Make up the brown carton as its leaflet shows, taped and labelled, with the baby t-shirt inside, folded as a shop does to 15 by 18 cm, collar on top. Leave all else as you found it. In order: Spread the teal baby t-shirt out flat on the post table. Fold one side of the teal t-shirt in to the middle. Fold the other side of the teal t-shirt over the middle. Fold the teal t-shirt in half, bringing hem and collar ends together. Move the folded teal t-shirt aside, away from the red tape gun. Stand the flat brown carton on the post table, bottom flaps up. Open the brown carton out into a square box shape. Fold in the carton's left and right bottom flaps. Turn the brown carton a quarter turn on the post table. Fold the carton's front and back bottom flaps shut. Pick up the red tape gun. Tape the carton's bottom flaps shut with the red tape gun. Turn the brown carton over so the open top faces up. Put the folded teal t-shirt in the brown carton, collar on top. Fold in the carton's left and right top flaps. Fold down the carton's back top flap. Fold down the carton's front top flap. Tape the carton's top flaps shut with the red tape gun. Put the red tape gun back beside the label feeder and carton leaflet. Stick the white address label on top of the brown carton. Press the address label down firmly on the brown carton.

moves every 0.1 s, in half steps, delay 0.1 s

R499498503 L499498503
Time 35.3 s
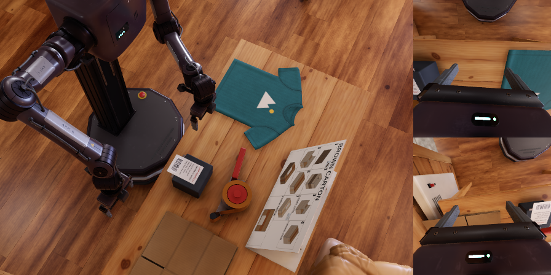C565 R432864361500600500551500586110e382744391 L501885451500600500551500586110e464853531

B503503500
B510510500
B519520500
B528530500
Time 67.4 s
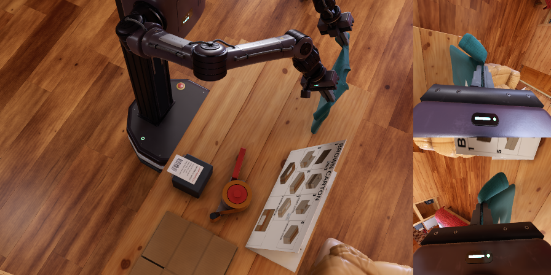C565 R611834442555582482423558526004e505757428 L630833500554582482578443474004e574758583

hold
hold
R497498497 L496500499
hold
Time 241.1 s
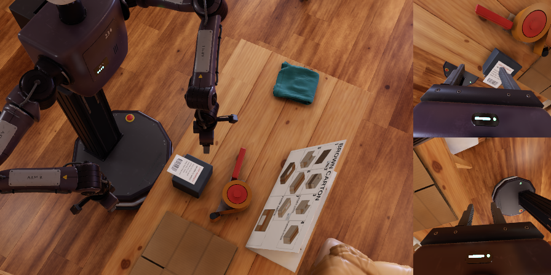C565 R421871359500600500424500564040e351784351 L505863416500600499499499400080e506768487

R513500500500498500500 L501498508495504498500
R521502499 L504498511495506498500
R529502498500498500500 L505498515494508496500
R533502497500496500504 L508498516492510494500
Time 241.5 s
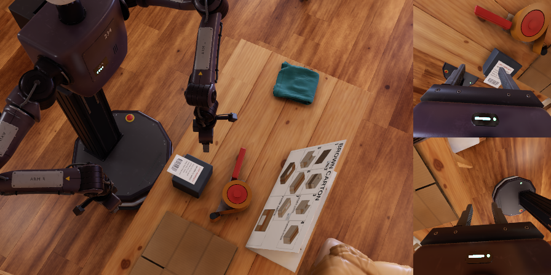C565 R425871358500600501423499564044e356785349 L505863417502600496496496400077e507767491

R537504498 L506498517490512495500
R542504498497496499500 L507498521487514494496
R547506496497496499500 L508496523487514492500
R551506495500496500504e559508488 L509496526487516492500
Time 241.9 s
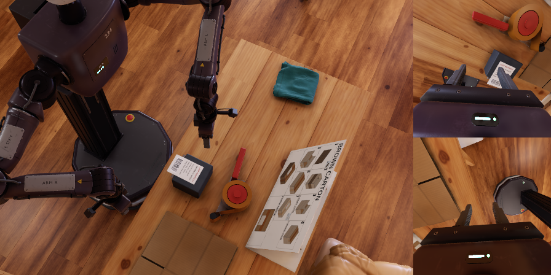C565 R434873357500600500421500561048e365788347 L507863421506599487486488402073e510767500

R555506494500494500500e564498488 L509498526485518493500
R557506493500494500500e564492490 L512498528484518491500
R559508494500496500500e568492493 L511496530482520489500
R561508493499496498504e571488497 L511496532482522489497
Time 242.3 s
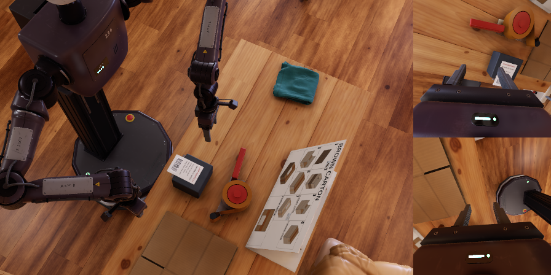C565 R446875355500600501419499558052e378787345 L509862426510596475471479407073e512767514

R563510493499494498500e574484500 L512496534482522489500
R562510491498494501500e573490504 L511496532479522488500
R562510491498494501500e568500508 L512496534479524488500
R563510493499494498504e567502510 L511494537479524488497
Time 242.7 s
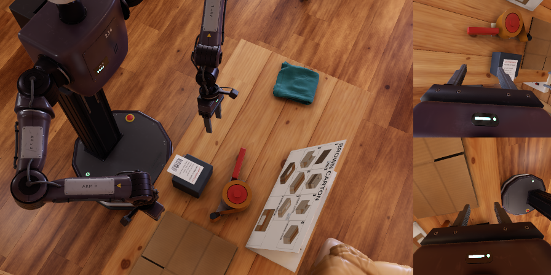C565 R460877353499600500416499555056e393785345 L512862433512590459454469417070e511769532

R563510493499494498500 L511494537476526487500
R561510493 L511494537476526487500
R559510494500496500500 L511494538476526487500e464536585
R557510493500494500503 L511494538476528487500e458540585
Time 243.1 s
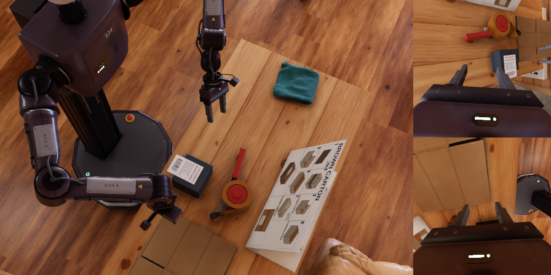C565 R474880351500600500414500552060e407786349 L515861441511581442436461434067e504775553

R552512492499494498500 L512494540476528487500
R551512493499496498500 L509492539476528487496
R546512492498496501500 L509494539476528485500
R542512494497496499504 L509492539476526485495
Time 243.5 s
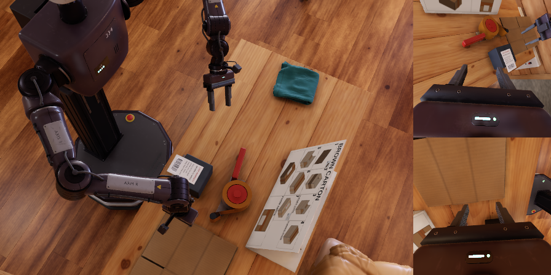C565 R487883349500600500412500548063e419788355 L517859449504568427420458456067e493781568

R537512496499496498500 L507492540476526487500
R530512496 L507492538478528486500
R526512495 L507494538478528486500
R520512495500498500503 L507494538476526487500
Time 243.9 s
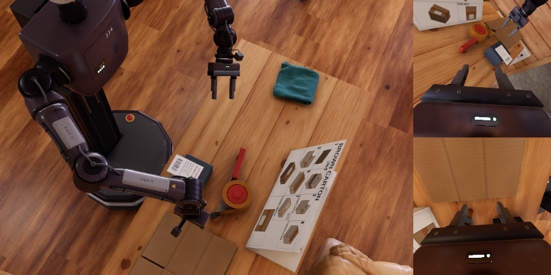C565 R495886348500600500411500546067e427790360 L520858458495554416409462481062e487783574

R512512498 L506492536476524487500
R506512500 L506492536479524488496
R502514499 L504494537481526488500
R502514499 L504494537481524488495
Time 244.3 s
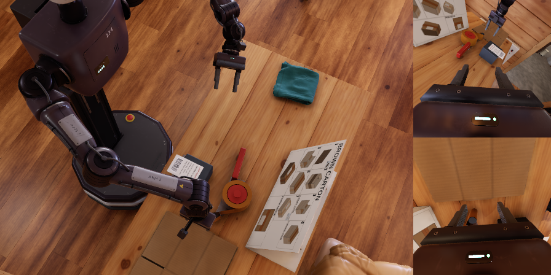C565 R498889348500600500411500545070e431792364 L522857466483541410405470504062e485784575

R502516499 L504492535480522490500
R502518499 L503494533482522489500e514510487
R500520500 L504494530483520489500e514512485
R501520502 L504494528484520491500
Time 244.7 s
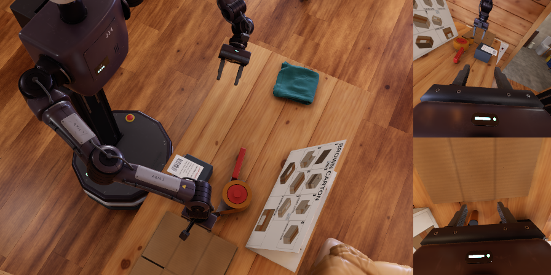C565 R499893348500600500411500545070e434795367 L523856474470530409405480525057e487785574

R500518500 L501494527484518491500
R500520500 L503494527485516493496
R499518498 L502494525487516494500
R498516501 L501494521489514493495
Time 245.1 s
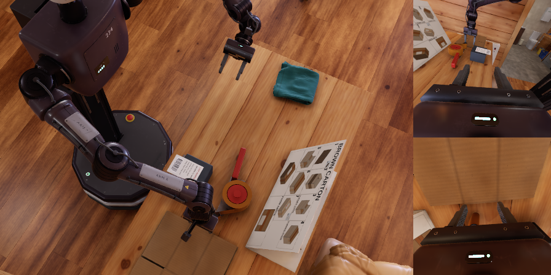C565 R500898348500600500411500545070e436798371 L525855480460521411408490539057e490786571

R498516501 L500496519489512493500
R496514501 L500496517492510494500
R496510501 L498496513492508494500
R496508501 L497496510494508496500
